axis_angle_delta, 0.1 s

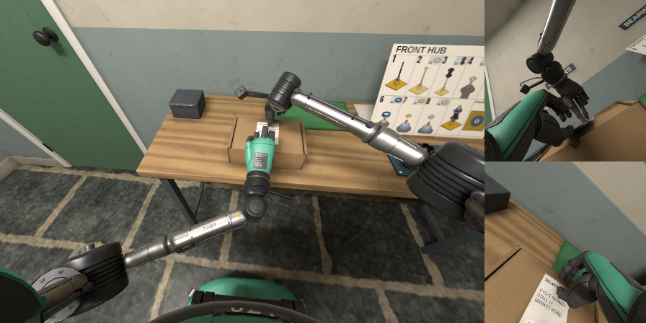R 643 -46 96, 10 0 -100, 99 -5 10, 13, tips 15 33 124, 24 61 125, 6 61 125, -10 41 66, -21 39 60. L 529 -33 112, 90 -5 -44, -44 2 -90, 13, tips 15 -33 124, 24 -60 125, 7 -61 126, -10 -41 66, -21 -40 59. Base. Head 5 45. Camera 134 6 508, 61 6 -79, 8 -100 -1

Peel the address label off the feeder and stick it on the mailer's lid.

right position: 0.0 0.0 -0.3; rotation: -0.90 -0.13 -0.42 0.1; gripper: 1.3; thumb: 0.0 0.0 0.1; index: -0.1 0.0 0.0; middle: 0.0 0.0 0.0; ring: 0.0 0.0 0.0; little: 0.0 0.0 0.0
left position: -0.4 1.5 0.0; rotation: 0.11 0.99 -0.07 3.9; gripper: 1.3; thumb: 0.0 -0.1 0.1; index: 0.0 0.0 0.0; little: 0.0 0.0 0.0
base: 0.0 0.0 0.0
head: 0.0 -0.1
